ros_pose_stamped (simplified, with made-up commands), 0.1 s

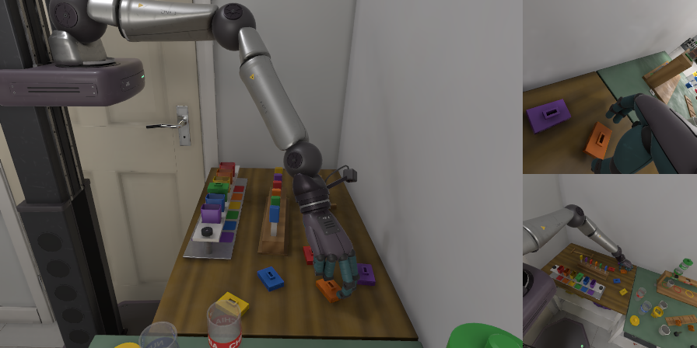R 603 -344 38, 0 0 -100, 37 -93 0, 64, tips 15 7 125, 24 86 125, 6 86 125, -10 40 66, -21 39 60. Camera 438 -843 493, 4 91 -42, 100 -4 1
pose: {position: {x: 0.6034, y: -0.3445, z: 0.0377}, orientation: {x: -0.982, y: -0.190, z: 0.001, w: 0.002}}
gripper: {position: 0.0642}
thumb: {thumb_x: 0.0150, thumb_y: 0.0072, thumb_z: 0.1245}
index: {index_x: 0.0235, index_y: 0.0864, index_z: 0.1251}
middle: {middle_x: 0.0060, middle_y: 0.0864, middle_z: 0.1249}
ring: {ring_x: -0.0097, ring_y: 0.0398, ring_z: 0.0658}
little: {little_x: -0.0214, little_y: 0.0389, little_z: 0.0597}

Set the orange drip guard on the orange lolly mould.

pose: {position: {x: 0.6035, y: -0.3441, z: 0.0259}, orientation: {x: -0.982, y: -0.190, z: 0.001, w: 0.001}}
gripper: {position: 0.0648}
thumb: {thumb_x: 0.0151, thumb_y: 0.0072, thumb_z: 0.1245}
middle: {middle_x: 0.0059, middle_y: 0.0858, middle_z: 0.1251}
ring: {ring_x: -0.0098, ring_y: 0.0399, ring_z: 0.0654}
little: {little_x: -0.0212, little_y: 0.0389, little_z: 0.0598}
